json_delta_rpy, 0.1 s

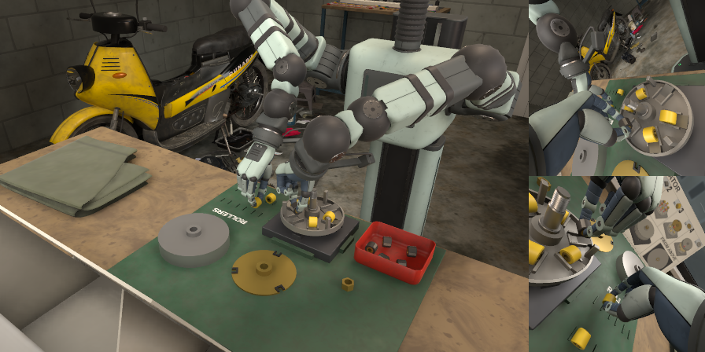R 520 -121 43, 1 -1 -100, 100 0 1, 3, tips 13 28 104, 13 50 105, 6 37 57, -8 34 52. L 539 -15 83, 1 0 -100, 51 86 0, 4, tips 12 -27 104, 13 -49 105, 6 -37 58, -9 -34 51. Base. Camera 1122 312 519, -72 -49 -49, -57 82 1

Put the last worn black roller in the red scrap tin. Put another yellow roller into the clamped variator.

{"right": {"position": {"x": -0.6, "y": 0.5, "z": 25.1}, "rotation": {"roll": -1.1, "pitch": 1.0, "yaw": 4.8}, "grip": 0.00}, "left": {"position": {"x": -0.6, "y": 4.0, "z": 18.6}, "rotation": {"roll": 0.0, "pitch": 0.0, "yaw": 0.5}, "grip": 0.00}}
